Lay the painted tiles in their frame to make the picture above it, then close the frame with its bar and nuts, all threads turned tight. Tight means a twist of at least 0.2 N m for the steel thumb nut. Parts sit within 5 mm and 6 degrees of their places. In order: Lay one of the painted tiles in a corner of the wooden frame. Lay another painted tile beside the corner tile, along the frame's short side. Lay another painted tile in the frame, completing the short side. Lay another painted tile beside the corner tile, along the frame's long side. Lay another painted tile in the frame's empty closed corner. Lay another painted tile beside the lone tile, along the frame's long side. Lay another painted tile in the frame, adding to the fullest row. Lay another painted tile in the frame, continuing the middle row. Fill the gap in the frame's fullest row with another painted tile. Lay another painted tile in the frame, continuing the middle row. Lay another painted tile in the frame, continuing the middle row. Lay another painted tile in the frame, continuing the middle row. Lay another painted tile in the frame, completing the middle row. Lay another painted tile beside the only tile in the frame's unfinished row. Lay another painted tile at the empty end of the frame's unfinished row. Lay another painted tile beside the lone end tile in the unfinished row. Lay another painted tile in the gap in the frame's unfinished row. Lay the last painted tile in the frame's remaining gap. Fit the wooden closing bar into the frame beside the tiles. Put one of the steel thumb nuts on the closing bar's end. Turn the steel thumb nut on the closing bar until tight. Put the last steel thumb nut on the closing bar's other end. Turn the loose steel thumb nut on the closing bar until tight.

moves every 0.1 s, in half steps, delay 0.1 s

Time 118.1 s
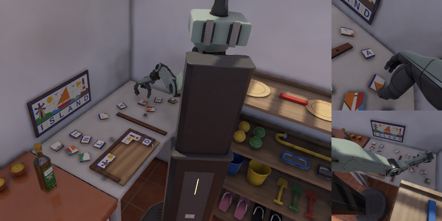C536 R482766659500600499409500542067t519513648i531599650m508599650r487548580e537692570

R500536500e500542500
R500530500e500544497
R500514500e500528497
hold
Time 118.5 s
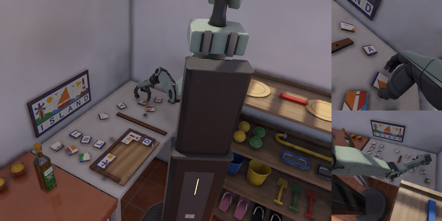C536 R482773659500600500409500542067t519513648i531599650m508599650r487548580e537701570

hold
hold
hold
R499512502
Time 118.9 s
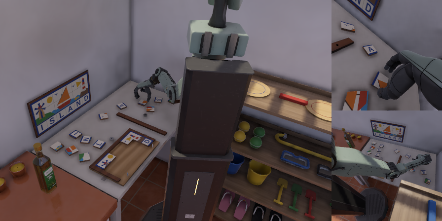C536 R482773659500600500409500542067t519513648i531599650m508599650r487548580e537702570

R499524502
R500530500
R501530498t500502500i500498500m500498500
R500524500t500506500i500495500m500495500
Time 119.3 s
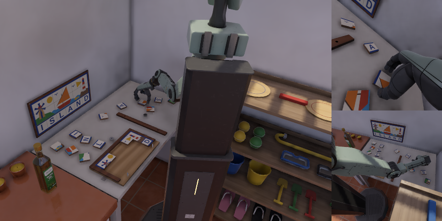C536 R482778659500600499409500542067t519513648i531599650m508599650r487548580e536701571

R500516500i500495500m500495500
R500508500i500495500m500495500
Rt500504500i500495500m500495500
Ri500495500m500495500
